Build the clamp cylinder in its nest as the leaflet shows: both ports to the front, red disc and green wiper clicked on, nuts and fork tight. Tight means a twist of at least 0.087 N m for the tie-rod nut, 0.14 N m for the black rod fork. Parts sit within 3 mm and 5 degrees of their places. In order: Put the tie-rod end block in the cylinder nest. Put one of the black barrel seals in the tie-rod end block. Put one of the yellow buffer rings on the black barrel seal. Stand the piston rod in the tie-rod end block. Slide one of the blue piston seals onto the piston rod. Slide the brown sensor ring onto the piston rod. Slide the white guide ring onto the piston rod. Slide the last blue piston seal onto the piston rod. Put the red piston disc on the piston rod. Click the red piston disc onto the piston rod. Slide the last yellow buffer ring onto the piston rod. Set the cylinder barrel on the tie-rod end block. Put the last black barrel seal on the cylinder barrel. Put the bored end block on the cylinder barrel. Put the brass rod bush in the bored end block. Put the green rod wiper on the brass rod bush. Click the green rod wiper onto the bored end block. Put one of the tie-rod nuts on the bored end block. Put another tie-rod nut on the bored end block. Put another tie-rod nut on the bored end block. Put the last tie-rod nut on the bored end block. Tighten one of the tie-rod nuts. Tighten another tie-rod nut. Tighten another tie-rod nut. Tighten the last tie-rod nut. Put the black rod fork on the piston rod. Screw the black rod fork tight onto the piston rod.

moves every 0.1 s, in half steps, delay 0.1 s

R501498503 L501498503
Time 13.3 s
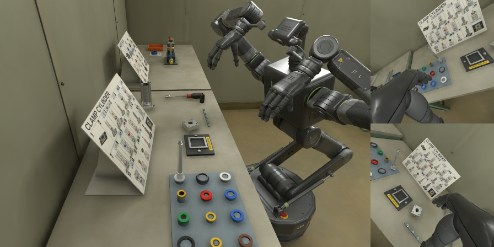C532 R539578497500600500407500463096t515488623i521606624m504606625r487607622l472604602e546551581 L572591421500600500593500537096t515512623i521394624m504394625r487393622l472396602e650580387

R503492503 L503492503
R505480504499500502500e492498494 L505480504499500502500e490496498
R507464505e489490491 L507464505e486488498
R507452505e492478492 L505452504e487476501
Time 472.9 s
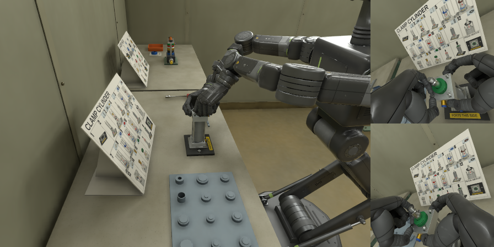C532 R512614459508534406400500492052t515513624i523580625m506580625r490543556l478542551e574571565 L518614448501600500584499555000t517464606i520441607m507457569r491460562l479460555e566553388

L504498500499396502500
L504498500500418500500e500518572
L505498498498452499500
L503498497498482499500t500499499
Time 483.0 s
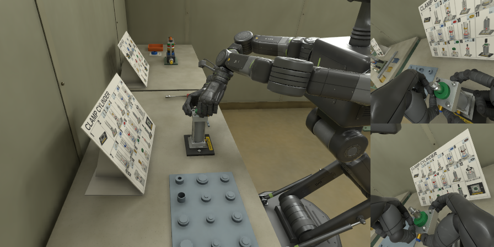C532 R512614459508534406400500491052t515513624i524579625m506579625r490543556l478542551e574571565 L518614449500600500567500574000t518463605i519442606m506457570r491460562l479461556e566552395

L502498496500576500500t500499499i500501499m500500501r500500501l500500501
L501498498502526501500t500501500i500499500m500500502
L502498501502462501500t500502500i500498500
L504498502500412500500t500501500e485506581
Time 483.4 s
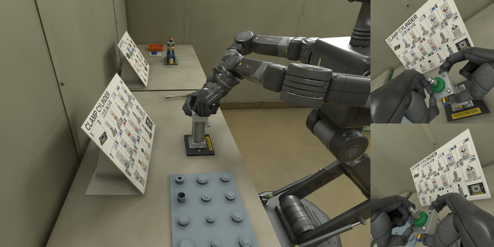C532 R512614459508534406400500492052t515513624i524579625m506579625r490543556l478542551e574571565 L518614448500600500596500529000t518464606i518442607m506457569r491460562l479460556e568551381

L504498502500386500500
L504498502500384500500
L504500500500396500500e494528591
L505498498498416499500t500500501i500502501m500500504r499500504l500501503
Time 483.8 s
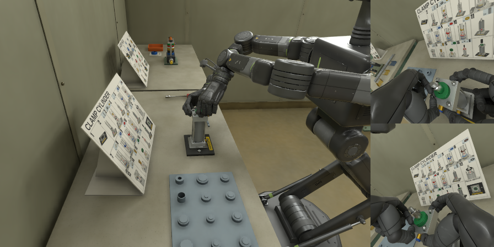C532 R512614460508534406400500491052t515513624i524579625m506579625r490543556l478542551e574571565 L518613449500600501556499583002t518465606i518440607m506457570r491460562l479460556e565554398

L505498498498450499500t500499500i500500501
L503498497500484500500t500495498i500503499m500500502r500500502l500500501
L503498497500524500500t500490495i501507496m500500497r500500497l501499498
L502498496500556500500t500493497i501505497r500500497e501482457
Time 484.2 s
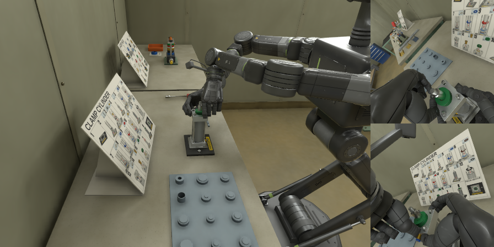C532 R512614459508534406400500491052t515513624i524579625m506579625r490543556l478542551e574570565 L519614449501600500520500598001t518464606i518441608m506457573r490460565l478461559e565557408

L501498494500588500500m500500497r500500497l501499497
L500498496502608501500m500500497r500500497e507472407
L500498496502616501500t501494497i501505498m500500497l500500498
L500498496502612501500t501495498i501504498m500500498e517482403
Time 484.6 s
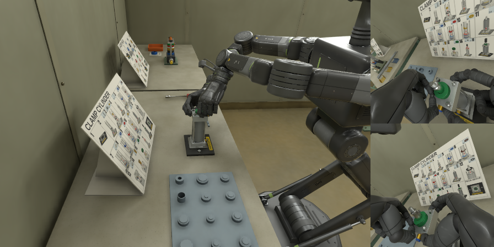C532 R512614459508534406400500491052t515513624i524579625m506579625r490543556l478542551e574571565 L518614449501600500568499574000t518463605i519442607m506457569r490460562l479460555e566553395

L500498496500576500500t500498499i500501499m500500501r500500501l500500501
L501498498500528500500t500501500i500499500m500500502
L502498501500462500500t500501500i500498500
L502498501502412501500t500501500
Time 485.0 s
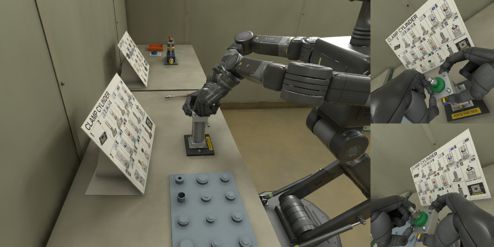C532 R512614459508534406400500491052t515513624i524579625m506579625r490543556l478542551e574571565 L518614448501600500596499529000t518463606i519442607m506457569r490460561l479460555e568551382

L504498502500386500500
L504498502500384500500e490524600
L504498500498396499500
L505498498498416499500t500500501i499501501m500499505r500500504l500501504
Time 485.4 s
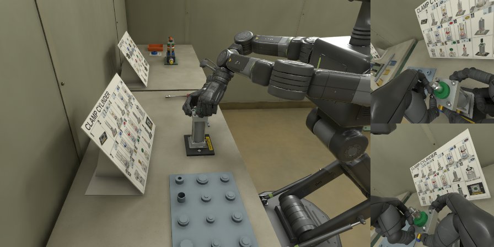C532 R512614459508534406400500491052t515513624i524579625m506579625r490543556l478542551e574571565 L518614449501600501556499583002t517465606i519440607m506457569r490460562l479460556e565554398

L505498498500452500500t500498500i499500501
L503498497499484502500t501495498i500503499m500500502r500500502l500501502
L503498497499524502500t501490495i501507496m500500497r500500498l501500497
L502498496500556500500t501489494i502509495r500500497l501499497e501480457
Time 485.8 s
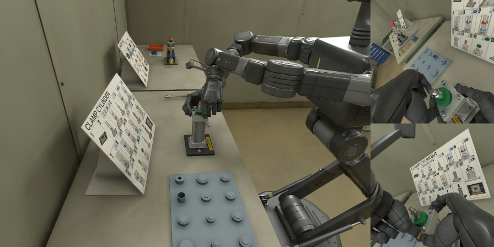C532 R512614459508534406400500491052t515513624i524579625m506579625r490543556l478542551e574570565 L518614449500600500520500598001t518464606i518441607m506456573r490460565l478461559e565558407

L501496494500588500500m500500497r500500497
L500496496500608500500t501490495i502508496m500500497r500500497l501499498e507470412
L500498496502618501500m500500497r500500497l500500498
L500498496502612501500t501493497i501507497m500500498r500500498e517488399
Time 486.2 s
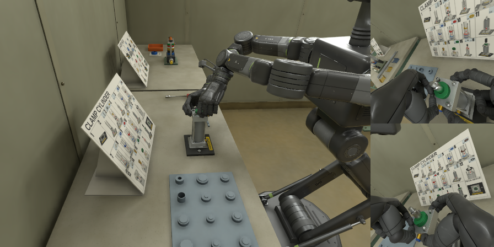C532 R512614459508534406400500491052t515513624i524579625m506579625r490543556l478542551e574571565 L518614449501600500568500574000t518462605i519442607m506457569r490460562l479460556e566553395

L500496496500574500500t500498499i500502499m500500501r500500501l500500501
L501498498500526500500t500501500i499500500m500500502
L500498500502464501500t500502500i500499500
L502498501502414501500i500498500r500500501e486508574
